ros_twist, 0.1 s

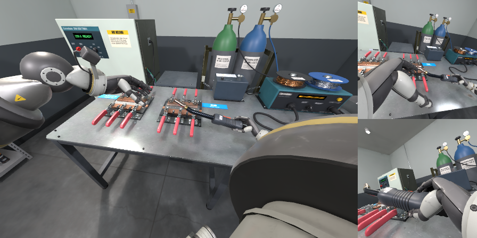R 397 -546 124, 79 53 -29, 60 -63 49, 34, tips 9 13 104, 17 62 105, 2 59 104, -9 56 102, -23 58 92. L 522 -158 357, -44 -63 -64, -82 58 0, 76, tips 13 5 104, 18 -84 106, 3 -84 106, -10 -84 102, -23 -83 89. Head -36 40. Camera 193 -50 541, 62 -45 -64, -58 -81 0

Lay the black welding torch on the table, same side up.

right_twist: {linear: {x: -0.048, y: -0.141, z: -0.001}, angular: {x: 0.04, y: 0.12, z: -0.06}}
right_gripper: {position: 0.019}
right_thumb: {thumb_x: 0.000, thumb_y: 0.000, thumb_z: 0.000}
right_index: {index_x: 0.000, index_y: 0.000, index_z: 0.000}
right_middle: {middle_x: 0.000, middle_y: 0.000, middle_z: 0.000}
right_ring: {ring_x: -0.009, ring_y: 0.000, ring_z: 0.001}
right_little: {little_x: 0.000, little_y: 0.000, little_z: 0.000}
left_twist: {linear: {x: 0.000, y: 0.000, z: 0.000}, angular: {x: 0.00, y: 0.00, z: 0.00}}
left_gripper: {position: 0.076}
left_thumb: {thumb_x: 0.000, thumb_y: 0.000, thumb_z: 0.000}
left_index: {index_x: 0.000, index_y: 0.000, index_z: 0.000}
left_middle: {middle_x: 0.000, middle_y: 0.000, middle_z: 0.000}
left_ring: {ring_x: 0.000, ring_y: 0.000, ring_z: 0.000}
left_little: {little_x: 0.000, little_y: 0.000, little_z: 0.000}
head: {pan: 0.00, tilt: 0.00}
